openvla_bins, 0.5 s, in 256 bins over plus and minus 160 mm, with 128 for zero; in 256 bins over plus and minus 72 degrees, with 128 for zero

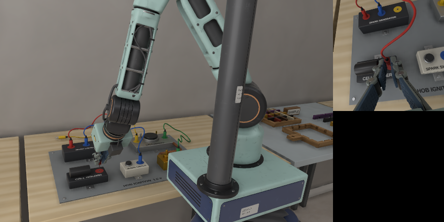R -208 150 914, -37 54 75, 86 -11 50, 11. Base. Camera 524, 6 -95 -31

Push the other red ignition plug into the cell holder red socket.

127 142 132 128 128 128 1 128 128 128
